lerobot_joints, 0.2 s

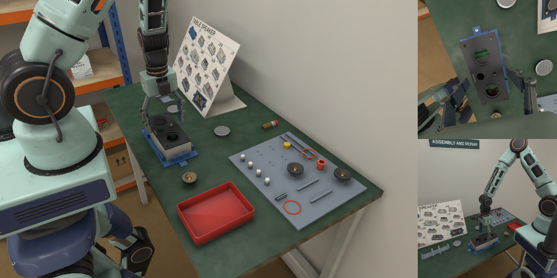R joints -8 40 39 129 -55 29 -3, 301 249 90, 0 0 -100, 100 7 0, 102. Torso joints 414. Base. Camera 119 -537 635, 31 72 -62, 91 -42 -3
{"j1.pos": -8.4, "j2.pos": 40.5, "j3.pos": 38.6, "j4.pos": 128.5, "j5.pos": -55.3, "j6.pos": 29.2, "j7.pos": -3.0, "grip.pos": 74, "t1.pos": 413.7, "forward.pos": 0.0, "left.pos": 0.0, "turn_left.pos": 0.0}

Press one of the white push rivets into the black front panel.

{"j1.pos": -3.1, "j2.pos": 37.6, "j3.pos": 42.8, "j4.pos": 128.9, "j5.pos": -50.9, "j6.pos": 32.0, "j7.pos": -8.6, "grip.pos": 45, "t1.pos": 413.7, "forward.pos": -0.1, "left.pos": 0.0, "turn_left.pos": 0.0}
